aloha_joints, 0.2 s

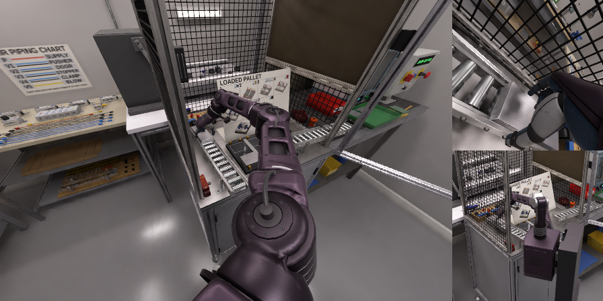R joints 69 77 -71 56 120 -66 -78, 470 -529 72, 10 -13 -99, 71 71 -2, 47, tips 13 -1 104, 13 80 105, 5 36 62, -8 34 55, -18 33 50. Torso joints 688. Base. Head -60 43. Camera 92 -76 514, 36 -63 -68, -87 -50 0
[1.200, 1.352, -1.244, 0.982, 2.090, -1.146, -1.368, 0.58, 0.013, -0.001, 0.104, 0.013, 0.080, 0.105, 0.005, 0.036, 0.062, -0.008, 0.034, 0.055, -0.018, 0.033, 0.050, 0.688, 0.000, 0.000, 0.000, -1.050, 0.751]

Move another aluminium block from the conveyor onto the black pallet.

[1.199, 1.348, -1.244, 0.976, 2.090, -1.148, -1.372, 0.58, 0.013, -0.001, 0.104, 0.013, 0.080, 0.105, 0.005, 0.036, 0.062, -0.008, 0.034, 0.055, -0.017, 0.033, 0.050, 0.688, 0.000, 0.000, 0.000, -1.050, 0.751]
